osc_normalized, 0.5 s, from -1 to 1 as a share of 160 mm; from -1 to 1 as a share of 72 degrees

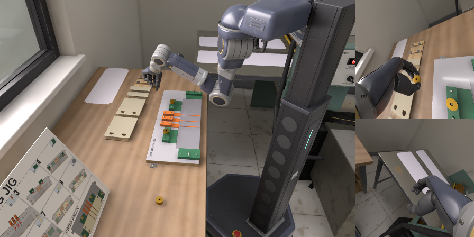R 341 -341 995, -1 0 -100, 94 -34 -1, 37, tips 15 21 125, 24 73 126, 6 72 125, -10 41 66, -21 39 59. L 482 266 914, 0 1 -100, -98 20 0, 16, tips 15 -31 124, 24 -63 126, 6 -61 125, -10 -42 56, -22 -42 51. Base. Camera -470 918 1578, 62 -51 -60, -64 -77 1

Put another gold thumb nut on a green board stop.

[0.000, 0.000, 0.000, 0.000, 0.000, 0.000, 0.23, 0.000, 0.000, 0.000, 0.000, 0.000, 0.000, 0.000, 0.000, 0.000, 0.000, 0.000, 0.000, 0.000, 0.000, 0.000, -0.301, -0.671, 0.002, 0.002, -0.002, -0.271, 0.97, 0.000, 0.000, 0.000, 0.000, 0.000, 0.000, 0.000, 0.000, 0.000, 0.000, 0.000, 0.000, 0.000, 0.000, 0.000, 0.000, 0.000, 0.000]
